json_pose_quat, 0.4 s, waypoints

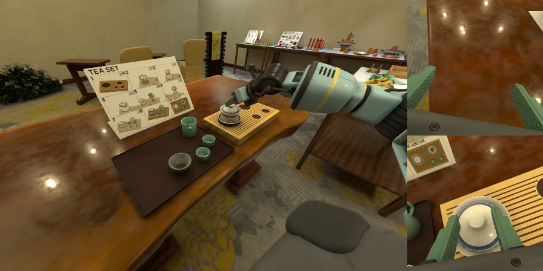R 653 -474 893, 75 0 -66, 0 -100 0, 44. L 557 349 936, 79 -13 -60, -20 -98 -4, 105. Base. Head -33 38. Camera 233 -47 1164, 66 -43 -61, -55 -84 0
{"right": {"position": [0.653, -0.474, 0.893], "rotation": [0.000, 0.910, -0.001, 0.415], "gripper": 0.044}, "left": {"position": [0.557, 0.349, 0.936], "rotation": [0.027, 0.889, -0.097, 0.448], "gripper": 0.105}, "base": [0.000, 0.000, 0.000], "head": [-0.581, 0.659]}

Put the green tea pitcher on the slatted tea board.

{"right": {"position": [0.633, -0.444, 0.937], "rotation": [-0.001, 0.909, 0.005, 0.418], "gripper": 0.081}}
